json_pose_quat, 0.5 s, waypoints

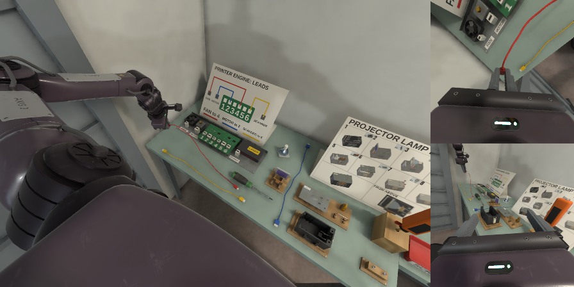R 395 -343 176, 49 87 -7, 84 -45 31, 110. L 410 587 157, 27 18 -95, -74 -60 -32, 11. Base. Head 40 52. Camera 111 48 758, 47 39 -79, 64 -77 0
{"right": {"position": [0.395, -0.343, 0.176], "rotation": [0.248, -0.566, -0.464, -0.635], "gripper": 0.110}, "left": {"position": [0.410, 0.587, 0.157], "rotation": [0.142, -0.890, 0.427, -0.081], "gripper": 0.011}, "base": [0.000, 0.000, 0.000], "head": [0.694, 0.909]}

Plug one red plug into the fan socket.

{"left": {"position": [0.437, 0.599, 0.171], "rotation": [0.105, -0.925, 0.294, -0.214], "gripper": 0.000}}
